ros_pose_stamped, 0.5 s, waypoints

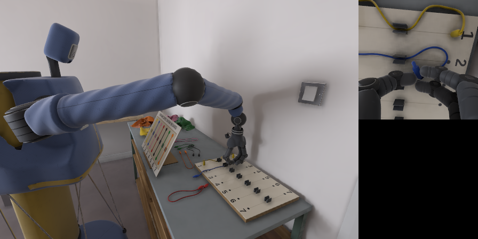R 938 -96 44, 0 0 -100, 96 27 0, 1, tips 0 -15 158, 15 12 160, -15 5 160. Base. Camera 519 -889 566, 13 95 -29, 99 -14 -1
pose: {position: {x: 0.9379, y: -0.0961, z: 0.0443}, orientation: {x: 0.603, y: 0.798, z: -0.001, w: 0.000}}
gripper: {position: 0.0007}
thumb: {thumb_x: 0.0000, thumb_y: -0.0146, thumb_z: 0.1582}
index: {index_x: 0.0152, index_y: 0.0120, index_z: 0.1599}
middle: {middle_x: -0.0152, middle_y: 0.0053, middle_z: 0.1597}
base: {forward: 0.0000, left: 0.0000, turn_left: 0.000}

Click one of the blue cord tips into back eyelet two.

pose: {position: {x: 0.9377, y: -0.0961, z: 0.0619}, orientation: {x: 0.603, y: 0.798, z: -0.002, w: 0.000}}
gripper: {position: 0.0000}
thumb: {thumb_x: 0.0000, thumb_y: -0.0135, thumb_z: 0.1577}
index: {index_x: 0.0152, index_y: 0.0103, index_z: 0.1593}
middle: {middle_x: -0.0152, middle_y: 0.0056, middle_z: 0.1595}
base: {forward: 0.0000, left: 0.0001, turn_left: 0.000}
